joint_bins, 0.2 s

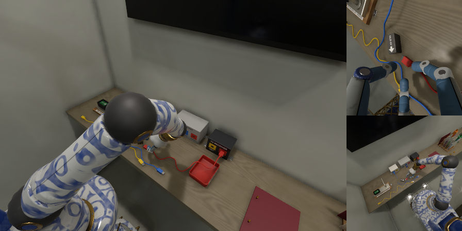R joints 41 43 35 110 21 43 61, 485 53 69, 0 62 -79, 1 -79 -62, 32, tips 0 -24 147, 21 12 147, -21 12 147. Torso joints 494. Base. Camera 127 -352 705, 61 46 -65, 62 -79 2

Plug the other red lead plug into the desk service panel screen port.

122 136 126 125 124 126 125 57 128 128 128 128 128 128 128 128 128 128 128 128 128
